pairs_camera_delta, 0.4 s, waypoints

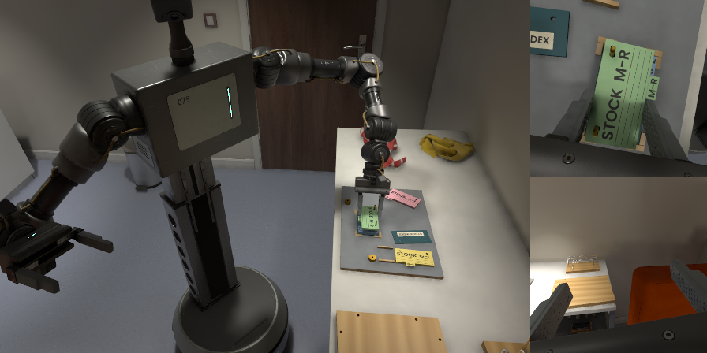R -316 151 628, 93 22 -28, -34 34 -87, 110. L 361 124 1263, -3 98 21, -98 -6 18, 54. Base. Camera 1778, -7 -80 -60

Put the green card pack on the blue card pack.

R: position x=+0 y=+0 z=+0 | L: position x=+1 y=+7 z=+5 grip=-10
